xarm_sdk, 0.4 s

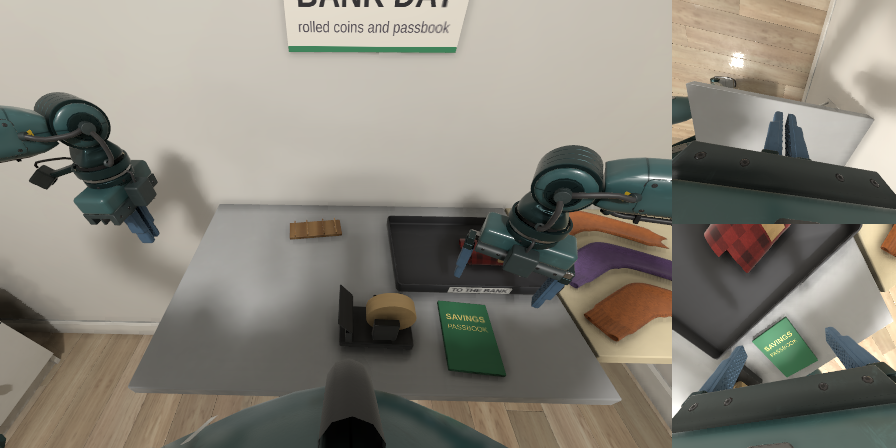R 395 -254 872, 0 -1 -100, -46 -89 1, 110. L 458 356 902, 0 -1 -100, 100 -1 0, 6. Base. Camera 112 3 1267, 72 3 -69, 4 -100 0
right.set_servo_cartesian([395.1, -253.9, 871.6, 179.6, -0.4, -27.4])
right.set_gripper_position(850)
left.set_servo_cartesian([457.9, 355.6, 902.0, -179.8, 0.8, 89.2])
left.set_gripper_position(45)
base.move(0.0, 0.0, 0.0)

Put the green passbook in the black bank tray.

right.set_servo_cartesian([349.1, -225.7, 850.0, 179.8, 0.1, -4.4])
left.set_servo_cartesian([457.8, 355.3, 902.2, -179.9, 0.8, 89.2])
left.set_gripper_position(61)
base.move(0.0, -0.2, 0.0)
